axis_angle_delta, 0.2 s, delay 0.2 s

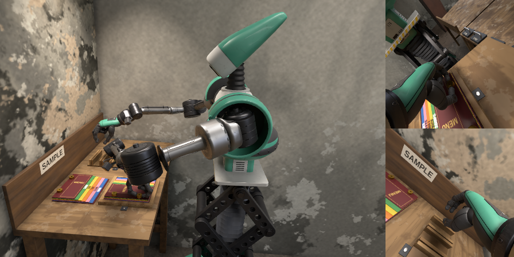R 606 -182 998, 33 6 -94, 93 17 34, 21, tips 15 29 125, 24 65 125, 6 65 125, -10 40 66, -21 39 60. L 354 83 888, 0 0 -100, 99 -11 0, 9, tips 19 -30 107, 19 -63 109, 7 -45 63, -10 -43 56, -22 -42 51. Base. Camera 144 908 1500, 2 -94 -35, -100 -4 6

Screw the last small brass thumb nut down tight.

right position: 0.0 0.0 0.0; gripper: 2.2; thumb: 0.0 0.0 0.0; index: 0.0 0.0 0.0; middle: 0.0 0.0 0.0; ring: 0.0 0.0 0.0; little: 0.0 0.0 0.0
left position: 0.2 0.0 -0.1; rotation: 0.00 -0.01 1.00 46.4; gripper: 1.3; thumb: -0.1 0.2 0.0; index: -0.1 -0.3 -0.1; middle: 0.0 0.1 0.5; ring: 0.0 0.2 0.4; little: 0.1 0.2 0.3
base: 0.0 0.0 0.0
